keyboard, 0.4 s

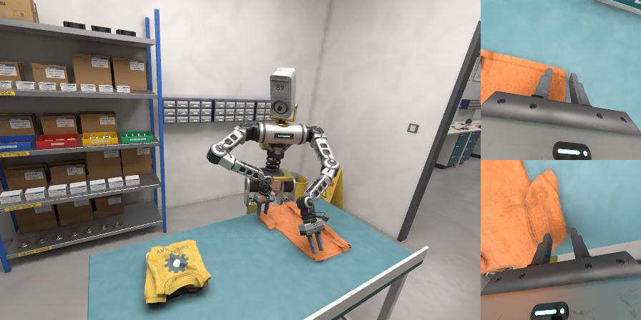R 177 704 1117, 0 100 0, -87 0 -49, 35. L 401 702 847, 28 82 -50, -87 0 -49, 32. Base. Camera 1555, 3 34 94, 100 -8 0

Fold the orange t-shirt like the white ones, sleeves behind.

R> a1 f29 L> d2 f28 s3
